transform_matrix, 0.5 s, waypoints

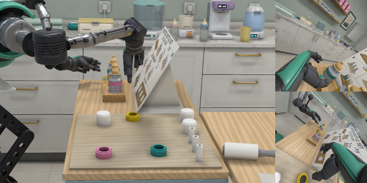R 404 -386 162, 2 0 -100, 53 84 1, 79, tips 15 -1 125, 24 94 126, 6 93 126, -10 40 66, -21 39 60. L 503 -5 89, 80 -48 -36, -51 -86 -1, 66, tips 15 -6 124, 24 -87 126, 6 -87 125, -10 -40 66, -22 -39 60. Base. Camera -543 -1703 642, 57 76 -32, 80 -59 2
right matrix: -0.845 0.535 0.018 0.404 0.535 0.845 -0.002 -0.386 -0.016 0.008 -1.000 0.162; gripper: 0.079; thumb: 0.015 -0.001 0.125; index: 0.024 0.094 0.126; middle: 0.006 0.093 0.126; ring: -0.010 0.040 0.066; little: -0.021 0.039 0.060
left matrix: 0.307 -0.513 0.801 0.503 -0.191 -0.858 -0.477 -0.005 0.932 -0.007 -0.361 0.089; gripper: 0.066; thumb: 0.015 -0.006 0.124; index: 0.024 -0.087 0.126; middle: 0.006 -0.087 0.125; ring: -0.010 -0.040 0.066; little: -0.022 -0.039 0.060
base: 0.000 0.000 0.000

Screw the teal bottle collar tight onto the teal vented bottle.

right matrix: -0.602 0.799 0.008 0.339 0.799 0.602 -0.004 -0.566 -0.008 0.004 -1.000 0.117; thumb: 0.015 0.000 0.125; index: 0.024 0.093 0.126
left matrix: 0.307 -0.513 0.802 0.504 -0.191 -0.858 -0.476 -0.005 0.932 -0.007 -0.362 0.089; middle: 0.006 -0.088 0.125; little: -0.021 -0.039 0.059
